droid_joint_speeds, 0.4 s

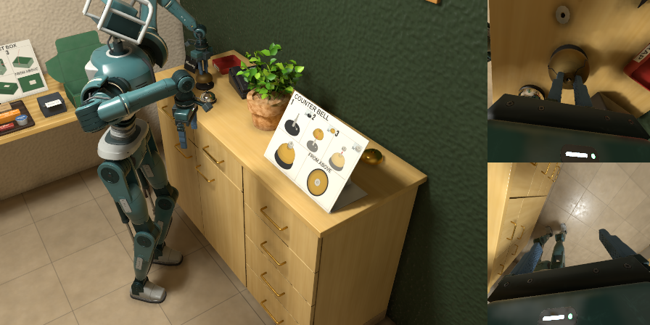R joints 141 62 -122 106 -65 98 -140, 400 -318 281, 0 0 -100, 0 -100 0, 110. L joints 19 132 -62 122 -64 42 137, 202 520 85, 1 -1 -100, 54 84 0, 21. Torso joints 496. Base. Camera 891 -1623 1223, -18 77 -61, 98 21 -3

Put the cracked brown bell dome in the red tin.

[0.00, -0.01, 0.00, 0.00, 0.00, 0.00, 0.00, 0.00, 0.20, 0.16, 0.11, -0.10, 0.23, 0.36, -0.20, 1.00, 0.000, 0.000, 0.000, 0.000]
